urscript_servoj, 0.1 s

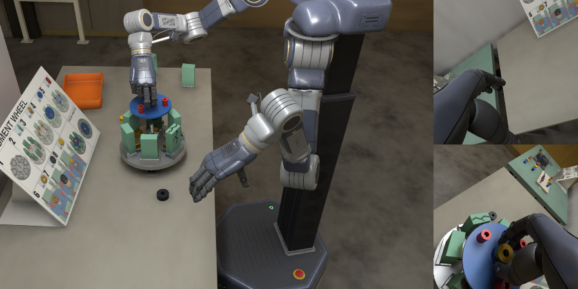R joints 33 52 -63 92 75 -85 -43, 453 -44 206, 0 0 -100, 4 100 0, 27, tips 15 26 124, 24 67 125, 5 68 125, -10 41 58, -21 40 52. L joints 75 32 -21 120 46 -115 -22, 341 421 274, 0 0 -100, -100 0 0, 96, tips 15 12 123, 21 -106 124, 4 -106 125, -13 -107 122, -28 -104 102. Torso joints 662. Base. Camera 527 1099 987, -19 -74 -64, -98 22 4
servoj([0.5743, 0.9074, -1.1049, 1.6009, 1.3082, -1.4823, -0.7419]) # right
rq_move(183) # right
set_thumb([0.015, 0.026, 0.124]) # right
set_index([0.024, 0.067, 0.125]) # right
set_middle([0.005, 0.068, 0.125]) # right
set_ring([-0.010, 0.041, 0.058]) # right
set_little([-0.021, 0.040, 0.052]) # right
servoj([1.3099, 0.5526, -0.3592, 2.0888, 0.8014, -2.0152, -0.3835]) # left
rq_move(0) # left
set_thumb([0.015, 0.012, 0.123]) # left
set_index([0.021, -0.106, 0.124]) # left
set_middle([0.004, -0.106, 0.125]) # left
set_ring([-0.013, -0.107, 0.122]) # left
set_little([-0.028, -0.104, 0.102]) # left
set_torso([0.662])
set_base([0.000, 0.000, 0.0000])

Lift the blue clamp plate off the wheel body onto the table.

servoj([0.7066, 0.9031, -1.0895, 1.6334, 1.3730, -1.5777, -0.8512]) # right
rq_move(223) # right
set_thumb([0.018, 0.052, 0.115]) # right
set_index([0.022, 0.052, 0.121]) # right
set_middle([0.005, 0.054, 0.120]) # right
set_ring([-0.010, 0.042, 0.056]) # right
set_little([-0.021, 0.041, 0.051]) # right
set_base([0.000, 0.000, -0.0001])
